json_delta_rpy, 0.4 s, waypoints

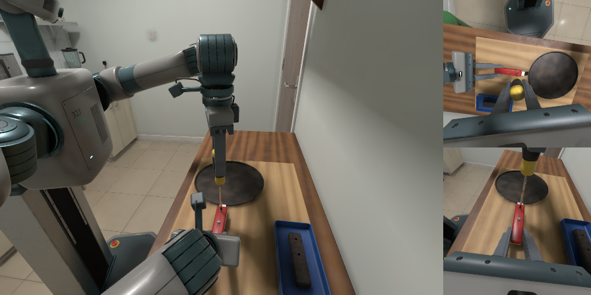R 473 -276 50, 19 68 -71, 96 -27 0, 30. L 494 -195 209, 0 0 -100, -2 100 0, 29. Base. Camera 455 -623 505, 9 87 -49, 99 -12 -2

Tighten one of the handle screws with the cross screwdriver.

{"right": {"position": {"x": 0.3, "y": -0.2, "z": 0.0}, "rotation": {"roll": 0.1, "pitch": 0.0, "yaw": 0.0}, "grip": 0.15}, "left": {"position": {"x": 0.7, "y": 1.4, "z": -3.0}, "rotation": {"roll": -0.1, "pitch": -0.2, "yaw": -40.9}, "grip": 0.00}, "base": {"forward": -0.1, "left": -0.1, "turn_left": 0.0}}
